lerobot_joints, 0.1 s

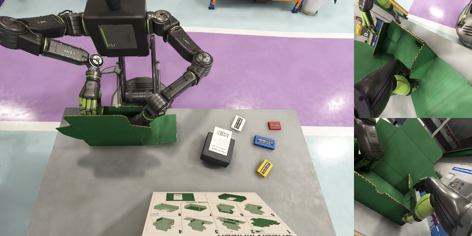R joints 124 22 -127 135 33 -88 124, 471 -89 885, 55 -10 -83, 84 2 55, 82, tips 15 -2 124, 20 95 125, 4 95 125, -13 96 122, -28 96 106. L joints 86 37 -81 83 101 -66 -63, 557 115 819, 34 8 -94, 15 98 14, 0, tips 15 -37 124, 20 -49 125, 4 -49 123, -13 -48 121, -27 -48 108. Torso joints 250. Base. Camera 922 244 1657, -46 3 -89, 5 100 2
{"right_j1.pos": 124.1, "right_j2.pos": 21.7, "right_j3.pos": -127.4, "right_j4.pos": 134.9, "right_j5.pos": 32.9, "right_j6.pos": -88.3, "right_j7.pos": 123.7, "right_grip.pos": 85, "right_thumb_x.pos": 15.2, "right_thumb_y.pos": -2.1, "right_thumb_z.pos": 124.2, "right_index_x.pos": 19.9, "right_index_y.pos": 95.2, "right_index_z.pos": 125.1, "right_middle_x.pos": 3.8, "right_middle_y.pos": 94.6, "right_middle_z.pos": 125.2, "right_ring_x.pos": -12.5, "right_ring_y.pos": 95.6, "right_ring_z.pos": 121.6, "right_little_x.pos": -27.6, "right_little_y.pos": 96.3, "right_little_z.pos": 106.4, "left_j1.pos": 85.9, "left_j2.pos": 37.0, "left_j3.pos": -81.1, "left_j4.pos": 83.5, "left_j5.pos": 101.1, "left_j6.pos": -65.9, "left_j7.pos": -62.9, "left_grip.pos": 0, "left_thumb_x.pos": 14.7, "left_thumb_y.pos": -36.6, "left_thumb_z.pos": 124.2, "left_index_x.pos": 19.5, "left_index_y.pos": -48.8, "left_index_z.pos": 124.9, "left_middle_x.pos": 4.1, "left_middle_y.pos": -49.1, "left_middle_z.pos": 123.4, "left_ring_x.pos": -12.7, "left_ring_y.pos": -47.8, "left_ring_z.pos": 120.5, "left_little_x.pos": -27.5, "left_little_y.pos": -48.5, "left_little_z.pos": 108.4, "t1.pos": 249.6, "forward.pos": 0.0, "left.pos": 0.0, "turn_left.pos": 0.0}

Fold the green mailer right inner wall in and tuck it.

{"right_j1.pos": 126.0, "right_j2.pos": 26.3, "right_j3.pos": -128.6, "right_j4.pos": 135.1, "right_j5.pos": 30.8, "right_j6.pos": -77.3, "right_j7.pos": 116.0, "right_grip.pos": 84, "right_thumb_x.pos": 15.2, "right_thumb_y.pos": -1.0, "right_thumb_z.pos": 124.3, "right_index_x.pos": 22.7, "right_index_y.pos": 94.1, "right_index_z.pos": 125.2, "right_middle_x.pos": 3.8, "right_middle_y.pos": 94.7, "right_middle_z.pos": 125.2, "right_ring_x.pos": -12.5, "right_ring_y.pos": 95.6, "right_ring_z.pos": 121.5, "right_little_x.pos": -28.1, "right_little_y.pos": 96.7, "right_little_z.pos": 106.4, "left_j1.pos": 85.3, "left_j2.pos": 36.8, "left_j3.pos": -81.5, "left_j4.pos": 83.1, "left_j5.pos": 100.8, "left_j6.pos": -65.6, "left_j7.pos": -63.2, "left_grip.pos": 0, "left_thumb_x.pos": 20.4, "left_thumb_y.pos": -64.9, "left_thumb_z.pos": 111.2, "left_index_x.pos": 19.0, "left_index_y.pos": -35.8, "left_index_z.pos": 118.9, "left_middle_x.pos": 4.4, "left_middle_y.pos": -45.5, "left_middle_z.pos": 121.5, "left_ring_x.pos": -12.3, "left_ring_y.pos": -46.1, "left_ring_z.pos": 119.7, "left_little_x.pos": -27.5, "left_little_y.pos": -48.4, "left_little_z.pos": 108.5, "t1.pos": 249.4, "forward.pos": -0.1, "left.pos": 0.1, "turn_left.pos": 0.0}
